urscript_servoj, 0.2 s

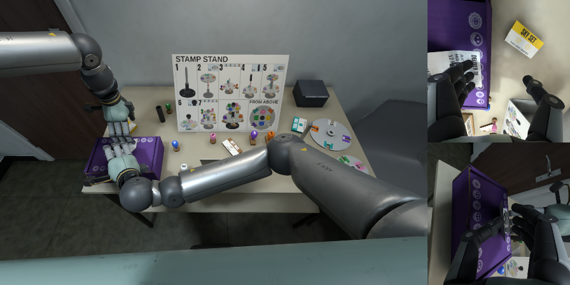R joints 55 -3 -105 99 21 -68 84, 443 289 127, 69 55 -47, 57 -1 82, 13, tips 0 1 141, 23 31 147, 0 32 143, -23 31 147. L joints 105 38 -125 89 -64 11 -41, 580 285 104, 2 0 -100, 100 -3 2, 90, tips 0 55 145, 23 -53 147, 0 -53 147, -23 -53 147. Torso joints 755. Base. Head -3 56. Camera 125 -2 669, 56 -3 -83, -5 -100 0
servoj([0.9645, -0.0470, -1.8288, 1.7298, 0.3689, -1.1860, 1.4586]) # right
rq_move(228) # right
set_thumb([0.000, 0.001, 0.141]) # right
set_index([0.023, 0.031, 0.147]) # right
set_middle([0.000, 0.032, 0.143]) # right
set_ring([-0.023, 0.031, 0.147]) # right
servoj([1.8320, 0.6660, -2.1851, 1.5553, -1.1125, 0.1901, -0.7240]) # left
rq_move(73) # left
set_thumb([0.000, 0.055, 0.145]) # left
set_index([0.023, -0.053, 0.147]) # left
set_middle([0.000, -0.053, 0.147]) # left
set_ring([-0.023, -0.053, 0.147]) # left
set_torso([0.755])
set_base([0.000, 0.000, 0.0000])
set_head([-0.0515, 0.9774])

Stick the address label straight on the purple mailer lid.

servoj([0.9944, -0.0494, -1.8397, 1.7338, 0.3204, -1.1940, 1.5292]) # right
rq_move(229) # right
set_thumb([0.000, 0.002, 0.141]) # right
servoj([1.8284, 0.6729, -2.1869, 1.5705, -1.1015, 0.1661, -0.7145]) # left
rq_move(76) # left
set_index([0.023, -0.052, 0.147]) # left
set_middle([0.000, -0.052, 0.147]) # left
set_ring([-0.023, -0.054, 0.147]) # left
set_torso([0.754])
set_base([0.000, 0.000, -0.0003])
